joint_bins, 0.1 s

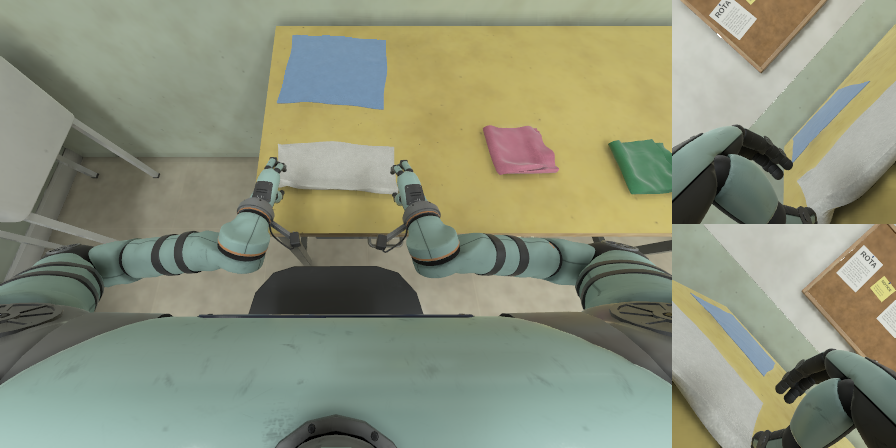R joints 28 51 -68 143 -1 -104 114, 377 -137 866, 54 4 -84, 84 6 54, 40, tips 13 13 104, 18 66 105, 4 66 106. L joints 27 48 -66 142 -2 -102 110, 384 126 866, 54 -5 -84, -84 7 -54, 41, tips 13 -13 104, 18 -66 106, 3 -66 105. Torso joints 229. Base. Head 0 63. Camera 124 0 1325, 32 0 -95, 0 -100 0

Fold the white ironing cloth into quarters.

100 117 163 129 130 158 82 140 128 128 128 128 128 128 128 128 128 134 135 129 129 136 139 124 142 128 128 128 128 128 128 128 128 128 128 128 128 128 128 128
